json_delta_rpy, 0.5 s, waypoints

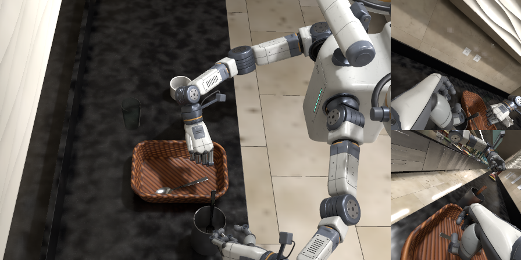R 438 142 99, -10 6 -99, -28 96 9, 12, tips 17 28 106, 17 66 108, 6 44 74, -10 40 66, -21 39 59. L 406 488 270, 19 -92 -35, -98 -21 2, 12, tips 17 -28 107, 17 -66 108, 6 -44 74, -10 -41 66, -21 -39 59. Camera 577 1192 1457, -6 -65 -75, -100 3 6

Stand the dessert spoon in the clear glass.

{"right": {"position": {"x": -2.3, "y": 14.4, "z": -26.2}, "rotation": {"roll": -3.1, "pitch": -6.2, "yaw": 7.2}, "thumb": {"thumb_x": 0.0, "thumb_y": -0.1, "thumb_z": 0.0}, "index": {"index_x": -0.1, "index_y": -0.2, "index_z": 0.0}, "middle": {"middle_x": 0.0, "middle_y": -0.1, "middle_z": -0.7}, "ring": {"ring_x": 0.0, "ring_y": 0.1, "ring_z": -0.4}, "little": {"little_x": 0.2, "little_y": -0.1, "little_z": -0.1}}, "left": {"position": {"x": -0.1, "y": -0.1, "z": 0.2}, "thumb": {"thumb_x": -0.1, "thumb_y": 0.2, "thumb_z": 0.0}, "index": {"index_x": 0.0, "index_y": 0.1, "index_z": -0.1}, "middle": {"middle_x": 0.0, "middle_y": -0.1, "middle_z": 0.2}, "ring": {"ring_x": 0.0, "ring_y": 0.0, "ring_z": -0.3}, "little": {"little_x": 0.3, "little_y": -0.1, "little_z": -0.1}}}
